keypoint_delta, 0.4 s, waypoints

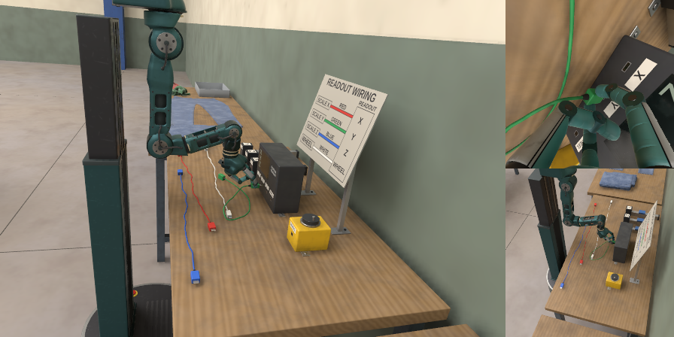R 45 574 1280, 62 77 16, 75 -64 17, 28, tips 0 29 106, 16 9 154, -17 10 154. Base. Camera 620, 3 37 93, 100 -9 0

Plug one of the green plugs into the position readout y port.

R504500504511491498489509494t500500501i480489489m519489490 B499500500
